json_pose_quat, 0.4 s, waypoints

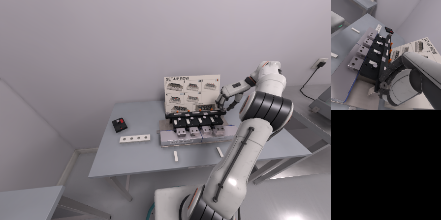R 551 -308 957, 0 0 -100, 21 98 0, 19, tips 21 44 177, 34 84 178, 9 86 178, -14 57 93, -30 56 84. Base. Head -6 42. Camera 25 146 1457, 74 -8 -67, -10 -99 0
{"arm": {"position": [0.551, -0.308, 0.957], "rotation": [0.000, -0.107, -0.994, 0.002], "gripper": 0.019, "thumb": [0.021, 0.044, 0.177], "index": [0.034, 0.084, 0.178], "middle": [0.009, 0.086, 0.178], "ring": [-0.014, 0.057, 0.093], "little": [-0.030, 0.056, 0.084]}, "base": [0.000, 0.000, 0.000], "head": [-0.104, 0.733]}

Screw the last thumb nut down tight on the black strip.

{"arm": {"position": [0.551, -0.308, 0.956], "rotation": [0.001, -0.255, -0.967, 0.001], "gripper": 0.001, "thumb": [0.025, 0.080, 0.165], "index": [0.031, 0.070, 0.173], "middle": [0.008, 0.073, 0.172], "ring": [-0.014, 0.057, 0.088], "little": [-0.030, 0.056, 0.080]}}
